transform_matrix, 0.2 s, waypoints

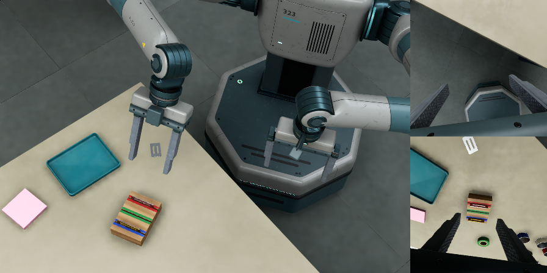R 712 -262 156, 44 -6 -89, 14 99 0, 76. L 594 63 93, 0 0 -100, 0 -100 0, 128. Camera 1441 28 1513, -52 -12 -85, -28 96 4
right matrix: -0.885 0.137 0.444 0.712 0.123 0.991 -0.060 -0.262 -0.448 0.002 -0.894 0.156; gripper: 0.076
left matrix: 1.000 0.001 -0.002 0.594 0.001 -1.000 0.002 0.063 -0.002 -0.002 -1.000 0.093; gripper: 0.128

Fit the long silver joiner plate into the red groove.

done
